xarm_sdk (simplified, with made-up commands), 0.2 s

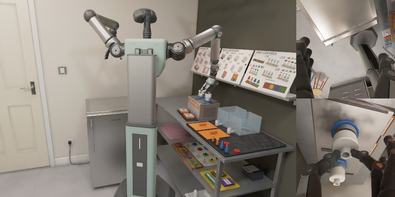R 461 -515 263, 16 13 -98, -60 80 0, 15, tips 0 -18 144, 23 78 145, 0 16 146, -23 78 145. L 392 399 564, 0 0 -100, 0 -100 0, 126, tips 0 76 145, 23 -74 147, 0 -74 147, -23 -74 147. Base. Camera -1515 -336 728, 94 19 -27, 20 -98 1
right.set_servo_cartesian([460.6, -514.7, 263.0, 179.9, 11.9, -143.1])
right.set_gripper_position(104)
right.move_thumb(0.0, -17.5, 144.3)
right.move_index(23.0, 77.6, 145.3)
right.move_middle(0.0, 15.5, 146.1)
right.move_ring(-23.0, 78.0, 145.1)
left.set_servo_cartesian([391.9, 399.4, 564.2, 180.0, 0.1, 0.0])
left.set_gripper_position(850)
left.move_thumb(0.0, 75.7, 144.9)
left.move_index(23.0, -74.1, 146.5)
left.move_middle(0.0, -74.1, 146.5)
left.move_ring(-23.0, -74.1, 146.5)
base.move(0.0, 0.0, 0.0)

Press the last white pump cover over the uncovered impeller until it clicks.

right.set_servo_cartesian([460.8, -514.7, 258.4, 180.0, 12.0, -143.1])
right.set_gripper_position(4)
right.move_thumb(0.0, -3.0, 138.3)
right.move_index(23.0, 77.3, 145.5)
right.move_middle(0.0, -7.0, 135.8)
right.move_ring(-23.0, 78.6, 144.7)
left.set_servo_cartesian([391.9, 399.5, 564.1, 180.0, 0.1, 0.0])
